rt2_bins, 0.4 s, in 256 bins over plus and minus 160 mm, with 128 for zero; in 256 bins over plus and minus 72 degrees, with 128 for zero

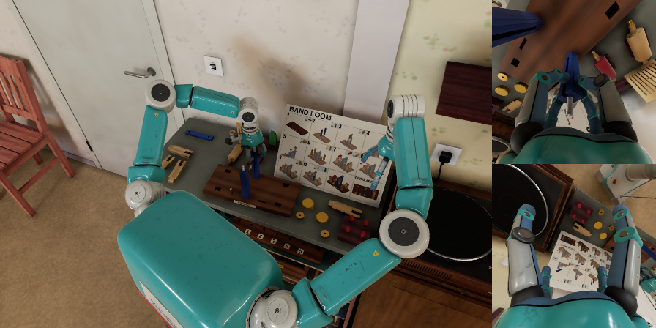R 524 -248 361, 0 0 -100, 1 100 0, 126, tips 0 -73 123, 72 0 123, 0 72 123, -72 0 123. L 486 235 154, 3 0 -100, -35 94 -1, 17, tips 0 10 121, 16 0 120, 0 -20 121, -12 0 121. Base. Camera -196 -473 1125, 46 52 -72, 68 -73 -8

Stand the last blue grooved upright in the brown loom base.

0 128 128 128 128 128 128 0 128 128 128 128 128 128 128 128 128 128 128 128 128 128 131 128 128 128 217 128 155 151 161 128 159 128 91 161 94 128 165 128 128 128
